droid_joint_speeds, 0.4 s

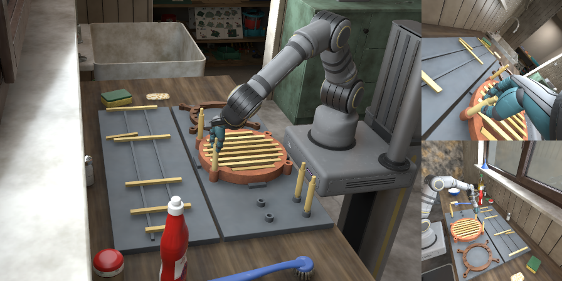R joints -34 28 -6 89 -32 83 129, 466 111 127, 4 -4 -100, 0 -100 4, 10, tips 13 26 104, 20 49 106, 5 48 105. Torso joints 538. Base. Camera 793 1138 779, -25 -82 -51, -97 25 6

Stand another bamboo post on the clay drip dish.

[0.00, -0.01, 0.00, 0.01, 0.00, 0.00, 0.00, 0.81, -0.002, -0.017, 0.002, 0.002, 0.015, 0.002, 0.000, 0.012, 0.002, 0.000, 0.000, 0.000, 0.000]
